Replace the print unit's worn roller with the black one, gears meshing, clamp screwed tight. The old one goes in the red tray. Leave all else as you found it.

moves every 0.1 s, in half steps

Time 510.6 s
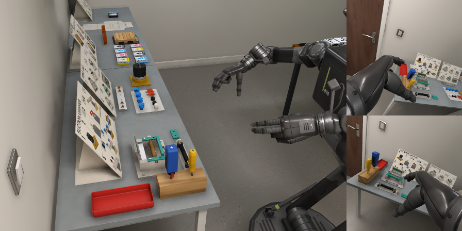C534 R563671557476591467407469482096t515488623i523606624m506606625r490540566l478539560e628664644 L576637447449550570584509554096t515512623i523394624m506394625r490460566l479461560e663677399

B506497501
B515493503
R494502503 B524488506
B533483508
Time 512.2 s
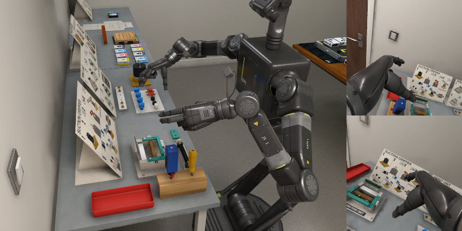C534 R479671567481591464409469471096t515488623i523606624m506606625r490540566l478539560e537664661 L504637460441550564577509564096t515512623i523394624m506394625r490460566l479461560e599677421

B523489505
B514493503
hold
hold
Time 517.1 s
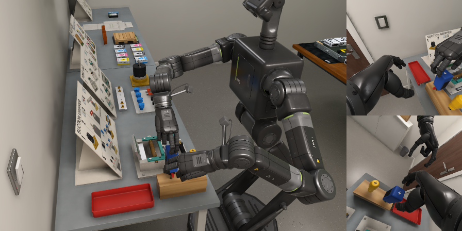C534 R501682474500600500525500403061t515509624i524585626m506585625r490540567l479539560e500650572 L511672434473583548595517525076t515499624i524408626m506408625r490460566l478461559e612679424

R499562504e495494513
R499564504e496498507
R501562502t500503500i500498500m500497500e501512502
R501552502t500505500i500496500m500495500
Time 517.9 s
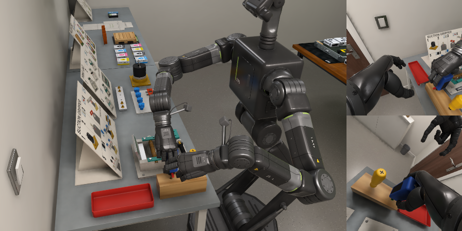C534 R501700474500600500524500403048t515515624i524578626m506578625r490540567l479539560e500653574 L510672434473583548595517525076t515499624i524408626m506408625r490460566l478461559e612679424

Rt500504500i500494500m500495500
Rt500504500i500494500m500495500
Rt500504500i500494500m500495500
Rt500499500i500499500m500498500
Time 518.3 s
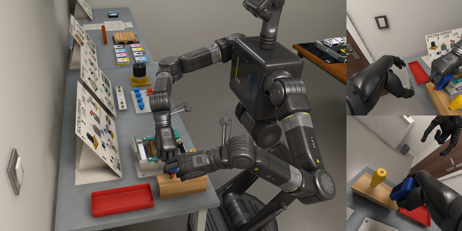C534 R501700474500600500524500403040t515518625i524573626m506573626r490540567l479539560e500653574 L511672434473583548595517524076t515499624i524408626m506408625r490460566l478461559e612679424

Rt501515497i499493498m500494498r500500498l500500499
Rt502530492i498486496m500488495r500500497l500500497
Rt504540486i498481494m500482493r500500497l501500497
Rr500500497
R501482502t504539486i498479494m499481493r500500497l501501497
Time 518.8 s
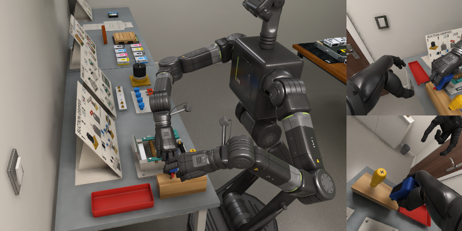C534 R501700474500600500524500403036t515520624i524571625m507571625r490540563l479539557e500653574 L510672434473583548595517525076t515499624i524408626m506408625r490460566l478461559e612679424

R501458502r500500497
R501424502r500500497l500500498
R501396502t504539485r500500497l500500498
R498384516498502499500e488438505
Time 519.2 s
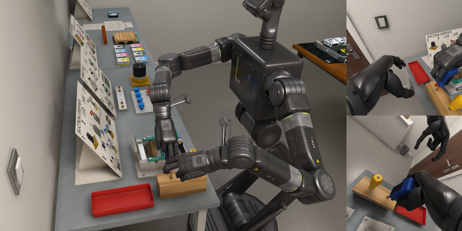C534 R501688474500600500524500403036t515520624i524571625m506571625r490540559l479540554e498647574 L510672434473583548595517525076t515499624i524408626m506408625r490460566l478461559e612679424

R492390537498506499500r500501497l500501498e484440529
R481414567499512498500e480458563
R472444594497516495500e478480585
R465470611497520495500r499501499l500501499e481496605
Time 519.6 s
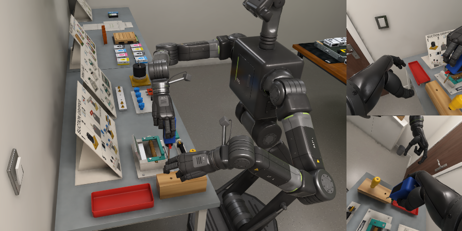C534 R498671485501600499518498402036t515521624i524571625m506571625r490541557l479541552e495639586 L511672434473583548595517525076t515499624i524408626m506408625r490460566l478461559e612679424

R464478615497520495500e489500615
R466482615497520495500e497500609
R466484615499520496500r500502499e504502611
R467484613499520496500e512502606
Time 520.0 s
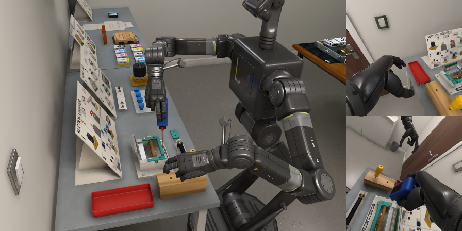C534 R490668508504600496503496400036t515520624i524571625m506571625r490542556l478542551e494639609 L510672434473583548595517524076t515499624i524408626m506408625r490460566l478461559e612679424

R468484607497520495500e518498600
R473484594497518495500
R480488571499512496500
R488492545501506498500
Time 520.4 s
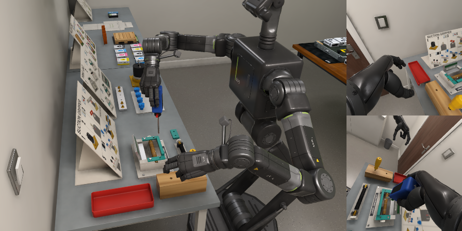C534 R485666524506600494492494401036t515520624i524571625m506571625r490543556l478542551e497640626 L510672434473583548595517524076t515499624i524408626m506408625r490460566l478461559e612679424

R495494519
hold
hold
R501496502
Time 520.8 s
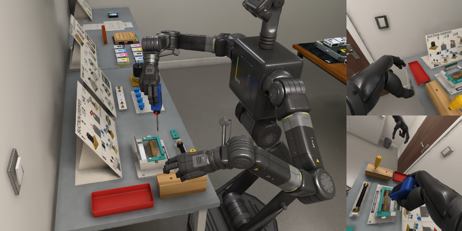C534 R484666528506600494490494401036t515520624i524571625m506571625r490543556l478542551e498640628 L510672434473583548595517525076t515499624i524408626m506408625r490460566l478461559e612679424

L500496508
R501496504500502500500 L495500528504500501500
L489506551510502501500
L484514578519502499500
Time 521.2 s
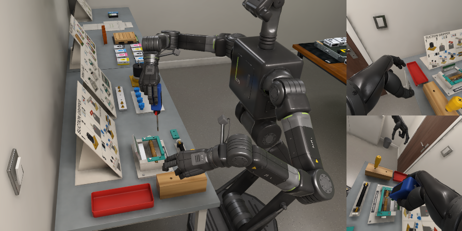C534 R484666528506600494490495401036t515520624i524571625m506571625r490543556l478542551e498640628 L509673438473582551596516525076t515499624i524408626m506408625r490460566l478461559e611680424

L479516598523502500500e477536523
L474518609525502500500e472544530
L473520613527502501500
L475520611527502499500
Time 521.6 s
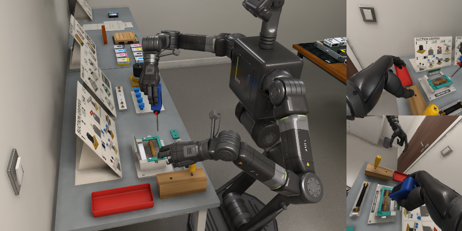C534 R484666528506600494490495401036t515520624i524571625m506571625r490543556l478542551e498640628 L504676459474572564596512526076t515499624i524408626m506408625r490460566l478461559e606688430

R501498502 L475518611525502498500
R497504495504498501500 L475518611525502500500
R490512489507498504500 L475520613527502501500
R488516484509500506500 L475520611527502501500
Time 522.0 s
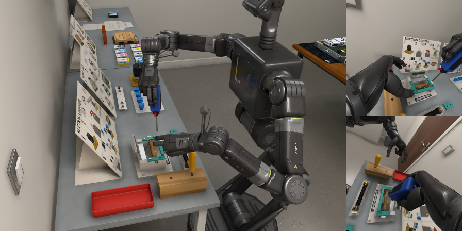C534 R483667527505600497490497400036t515520624i524571625m506571625r490543556l478542551e497640626 L499680482476560576596506526076t515499624i524408626m506408625r490460566l478461559e599697438

R489514487509500506500 L476520609527502499500e467552572
L476520609525502500500e467550578
L478518610523502500500e471546579
R501496502 L489512598515502500500e478536569
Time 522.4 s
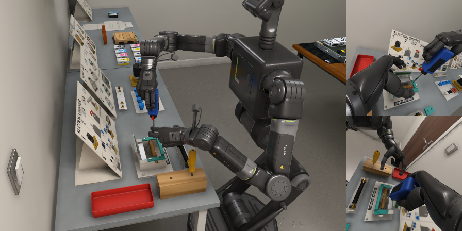C534 R481669525502600501491501400036t515520624i524571625m506571625r490543556l478542551e496639623 L494684503477546586597501525076t515499624i524408626m506408625r490460566l478461559e593707453

L499504582508500500500e484526556
L503500559e490516539
L503498538e493510525
L504498526e494506517
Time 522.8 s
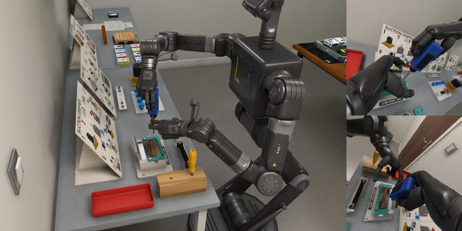C534 R481669526502600500491501400036t515520624i524571625m506571625r490543556l478542551e496639623 L493685517477542588597500525076t515499624i524408626m506408625r490460566l478461559e590710462

L505498522e496506515
L504498516
R504496499500500500500
hold
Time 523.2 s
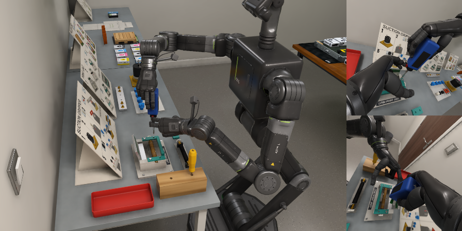C534 R481669526502600501490501400036t515520624i524571625m506571625r490543556l478542551e496639623 L494685519477543588597500525076t515499624i524407626m506408625r490460566l478461559e590711464

hold
R502496501
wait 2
L504498499
hold
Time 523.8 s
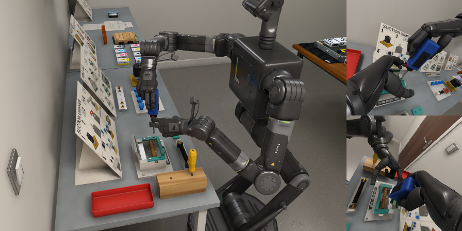C534 R481670526502600501491501400036t515520624i524571625m506571625r490543556l478542551e496639623 L494685519477543588597500525076t515499624i524408626m506408625r490460566l478461559e590711464

hold
hold
L500498477
L498498450498500499500t500497500i500502500m500503500
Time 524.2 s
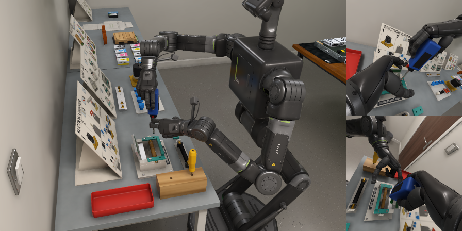C534 R481670526502600501491501400036t515520624i524571625m506571625r490543556l478542551e496639623 L494685517477543588597500525076t515499624i524408626m506408625r490460566l478461559e590711463

L502494422490500499500t500491500i500508500m500508500
R501496496500502500500 L505490408479498501500t500487500i500511500m500512500
R499502479500506500500 L509488409469498500500t500488500i500511500m500512500
R498508458500514500500 L511488418465496501500t500489500i500511500m500512500
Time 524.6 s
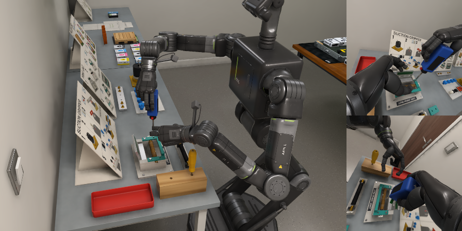C534 R481670523502600501488501401036t515520624i524571625m506571625r490543556l478542551e496639622 L494684499477556580597504526050t515485624i524420626m506421625r490460566l478461559e592705450

R496518435500522500500 L511486424463496501500t500490500i500512500m500512500
R492524417500528500500 L511486426461496500500t500491500i500511500m500505500
R491532415499530502500 L513486427461496500500t500496500i500506500m500505500
R493536424499526502500 L513488427461496500500t500497500i500503500m500503500
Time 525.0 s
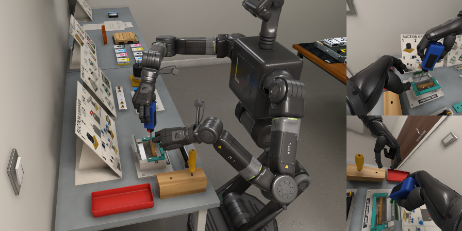C534 R479676507503600501470501405036t515520624i524571625m506571625r490543556l478542551e494640609 L496683483474574562596511527030t515476624i524432626m506430625r490460566l478461559e593696439

R496536451499518502500 L512488429461496500500t500501500i500502500m500501500
R499532481e500510484 L512488431461496500500t500492498i499505498m500504498r500499499
R500518500 L511488435461496500500t500498500i500500499m500501500r500499500
L511490441465498499500t500494499i500502499m500503499r500500499
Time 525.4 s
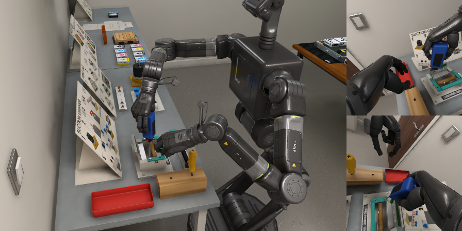C534 R478682503502600501464501407036t515520624i524571625m506571625r490543556l478542551e493642603 L498681468473588539595518525024t515472624i523434624m506433625r490459566l478461559e595688430

R503496503 L508492453473498499500t501489497i500505499m500505498r500500497l501499498
L507494465482498499500t500502501i500498501m500499501r500500501l501500500
L505496483490498499500r500500501l500500501
R501496502
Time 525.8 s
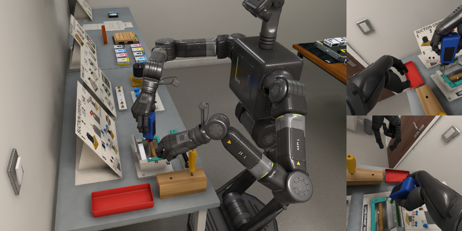C534 R478682503502600501465501407036t515520624i524571625m506571625r490543556l478542551e493642603 L499681461473592529595520524024t515472624i524433625m506433625r490460566l479461559e597683426

Lm500499500
hold
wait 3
L501498504
hold
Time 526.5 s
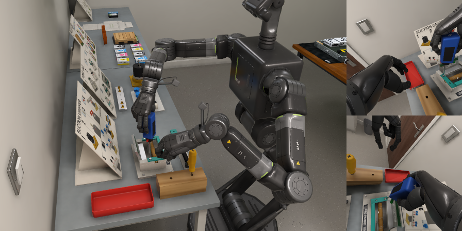C534 R478682503502600500465501406036t515520624i524571625m506571625r490543556l478542551e493642603 L499681461473592529595520524026t515474625i524433625m506433625r490460566l478461560e597683426

L501496504
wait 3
R503500503
R503506503t505539485
R503508503
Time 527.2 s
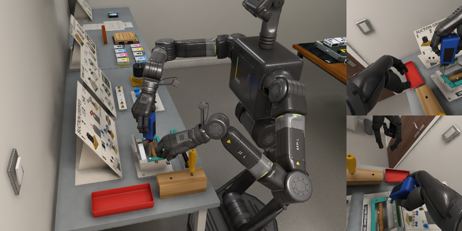C534 R478683503502600501465501406036t516520624i524571625m506571625r490543556l478542551e493643603 L499681462473592529595520524026t515474625i524433625m506433625r490460566l478461560e597683426

R501506502
R501502502
hold
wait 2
R501502502
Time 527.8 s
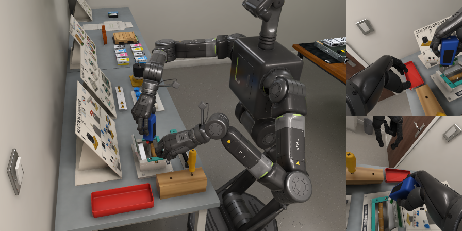C534 R478685503502600501465501406036t516520624i524571625m506571625r490543556l478542551e493643603 L499681462473592529595520524026t515474625i524433625m506433625r490460566l478461560e597683426

R501506502
R503508503
R503510503
hold
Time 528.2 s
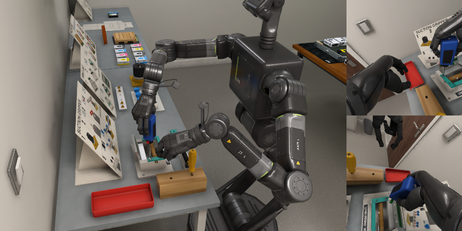C534 R479685503502600500465501407036t517521624i524571625m506571625r490543556l478542551e494644603 L499681462473592529595520524026t515474625i524433625m506433625r490460566l478461560e597683426

R501510504
hold
hold
R501512504
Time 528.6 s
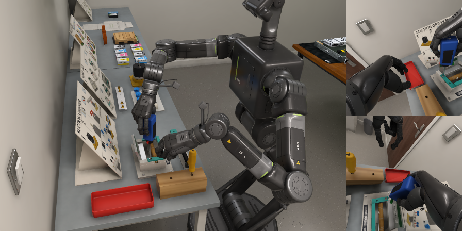C534 R479685503502600500465501406036t517520624i524571625m506571625r490543556l478542551e494644603 L499681462473592529595521524026t515474625i524433625m506433625r490460566l478461560e597683426

hold
hold
hold
hold
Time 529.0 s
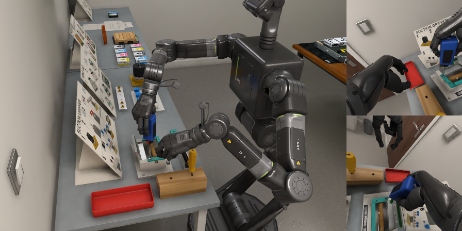C534 R479685503502600500465501407036t517520624i524571625m506571625r490543556l478542551e494644603 L499681462473592529595521524026t515474625i524433625m506433625r490460566l478461560e597683426

R501512504t502539485
hold
hold
R501512504
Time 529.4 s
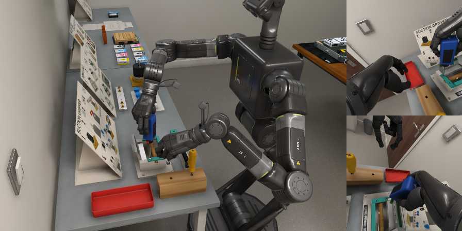C534 R479685503502600500464501407036t516520624i524571625m506571625r490543556l478542551e493644603 L499681462473592529595521524026t515474625i524433625m506433625r490460566l478461560e597683426

hold
hold
hold
R501512504
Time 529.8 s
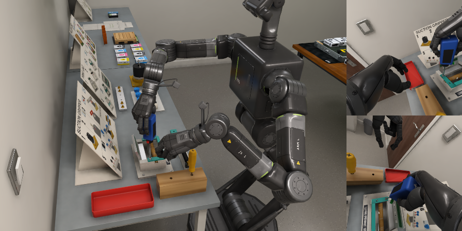C534 R479684503502600500465501407036t516520624i524571625m506571625r490543556l478542551e493643603 L499681462473592529595521524026t515474625i524433625m506433625r490460566l478461560e597683426

hold
hold
hold
R501512504
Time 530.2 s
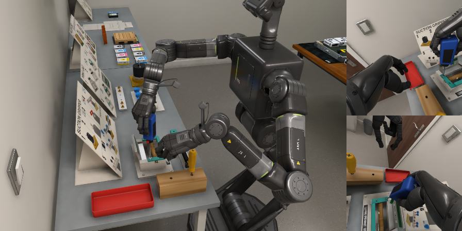C534 R479684502502600500465501407036t516520624i524571625m506571625r490543556l478542551e493643603 L499681462473592529595521524026t515474625i524433625m506433625r490460566l478461560e597683426

hold
hold
hold
hold
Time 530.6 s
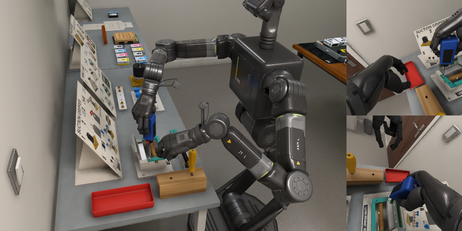C534 R479684502502600500465501407036t515520624i524571625m506571625r490543556l478542551e493643603 L499681462473592529595521524026t515474625i524433625m506433625r490460566l478461560e597683426

hold
hold
hold
hold
